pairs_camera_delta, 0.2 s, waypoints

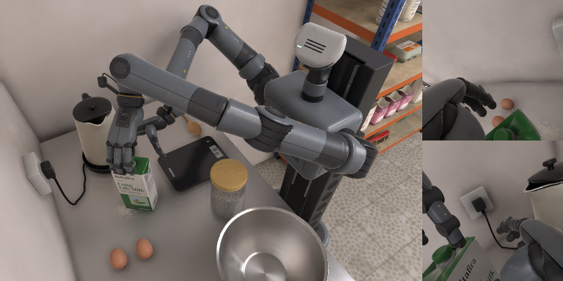R -215 46 882, -10 96 -25, -99 -8 11, 96, tips 16 -31 111, 31 123 112, 6 125 113, -20 125 110. L -220 39 788, 2 68 73, 21 -72 67, 79, tips 17 1 124, 28 -94 125, 6 -94 125, -17 -94 121. Camera 830, -1 -68 -73

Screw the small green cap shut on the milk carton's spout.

R: position x=+0 y=+0 z=+0 index index_x=+0 index_y=+0 index_z=+0 middle middle_x=+0 middle_y=+0 middle_z=+0 ring ring_x=+0 ring_y=+0 ring_z=+0 | L: position x=+0 y=-2 z=-2 rotation rx=+0.0 ry=+0.2 rz=+0.3 grip=-1 thumb thumb_x=+0 thumb_y=+1 thumb_z=+0 index index_x=+0 index_y=+0 index_z=+0 middle middle_x=+0 middle_y=+0 middle_z=+0 ring ring_x=+0 ring_y=+0 ring_z=+0
